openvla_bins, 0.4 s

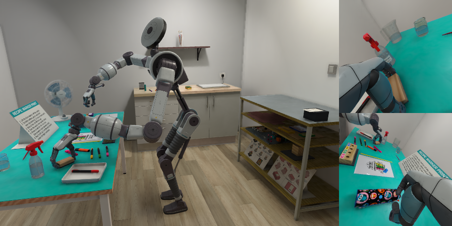R -725 -57 2003, 3 96 27, -44 26 -86, 12, tips 24 35 133, 26 81 135, 9 54 93. L -615 284 1289, 4 97 26, 56 -23 80, 87, tips 21 -3 153, 34 -110 155, 9 -111 155. Base. Camera 619, -3 -96 -26

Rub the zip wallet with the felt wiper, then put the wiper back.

128 128 128 128 128 128 25 128 128 128 128 128 128 128 128 128 128 128 128 128 128 128 194 128 133 129 128 124 128 128 124 128 128 128 128
